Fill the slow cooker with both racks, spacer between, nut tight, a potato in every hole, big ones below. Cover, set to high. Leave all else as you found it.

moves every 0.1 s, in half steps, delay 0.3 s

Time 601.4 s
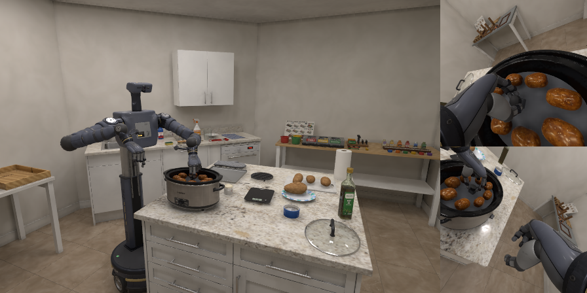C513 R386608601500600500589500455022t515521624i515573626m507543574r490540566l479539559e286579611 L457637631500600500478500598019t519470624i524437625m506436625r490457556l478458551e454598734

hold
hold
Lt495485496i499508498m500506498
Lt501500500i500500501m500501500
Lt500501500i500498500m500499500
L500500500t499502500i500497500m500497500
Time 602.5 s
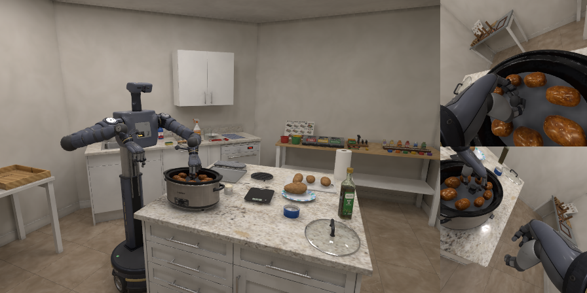C513 R386608601500600500589500455022t515521624i515573626m507543574r490540566l479539559e286579611 L457637631500600500482500598026t520474624i524433625m506432625r490457556l478458551e454598734

Lr500500503l500501504
L499490502r500500502l501501504
L499470502r500500502
L500444500r500500502
L500420500r500500502l500500501
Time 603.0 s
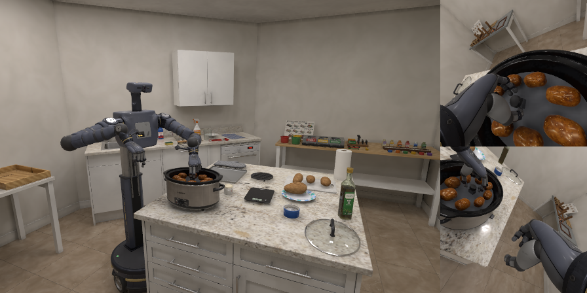C513 R386608601500600500589500455022t515521624i515573626m507543574r490540566l479539559e286579611 L457637631499600500483500598040t515481624i524426625m507426625r490460562l478461557e454598734

L500404500r500500502e513448489
L497398501r500500502
L506408510500504500500
L516432523500508500500
L525454533501508498500
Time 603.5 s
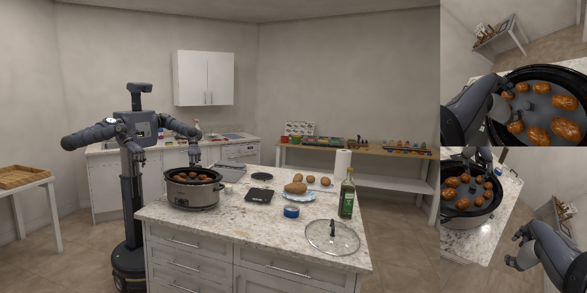C513 R386608601500600500589500455022t515521624i515573626m507543574r490540566l479539559e286579611 L458617631500600500483500598040t515481624i524426625m507426625r490460565l479461559e456590733

L523468532501506498500
L515478522500506500500
hold
L500498500
hold
